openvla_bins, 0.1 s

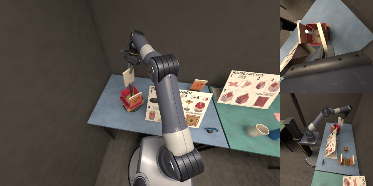R -74 -159 699, -25 78 57, -76 -53 37, 10. Base. Head 10 53. Camera 772, 0 -60 -80

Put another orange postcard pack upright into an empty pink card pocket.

121 138 134 127 136 137 16 128 128 128 128 128
